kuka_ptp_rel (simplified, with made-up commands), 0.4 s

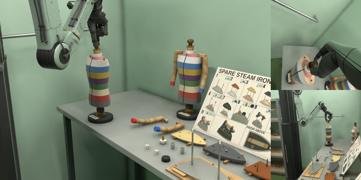R joints -46 0 137 12 -102 -14, 321 335 378, 1 0 -100, 40 92 0, 19, tips 19 29 149, 22 79 150, 8 54 85, -14 50 75. Torso joints 825. Base. Camera 43 -1259 598, 27 93 -27, 96 -28 -2

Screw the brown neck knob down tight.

GRIP(4.5)
SET_thumb({thumb_x -15.7, thumb_y 11.1, thumb_z -0.3})
SET_index({index_x 15.1, index_y -10.8, index_z -0.3})
